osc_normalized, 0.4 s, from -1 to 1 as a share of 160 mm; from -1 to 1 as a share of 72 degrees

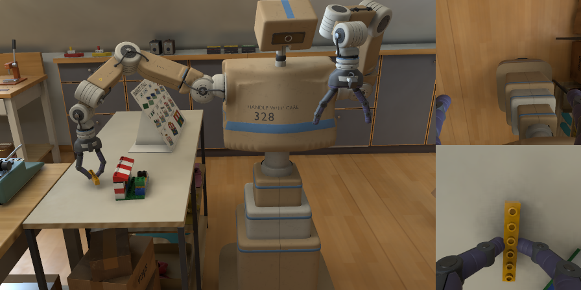R 194 -686 38, 0 0 -100, -52 85 0, 9, tips 0 -11 145, 0 15 146. L 388 128 293, 0 0 -100, 0 -100 0, 126, tips 0 75 146, 0 -74 147. Base. Camera 1483 -204 666, -93 -2 -38, -1 100 -3

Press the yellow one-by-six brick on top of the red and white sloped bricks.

[0.159, 0.412, 0.498, 0.000, 0.003, -0.229, 1.00, 0.000, 0.000, 0.000, 0.000, 0.000, 0.000, -0.001, 0.003, 0.000, 0.000, 0.000, 0.000, -1.00, 0.000, 0.000, 0.000, 0.000, 0.000, 0.000, 0.000, 0.000, 0.000]
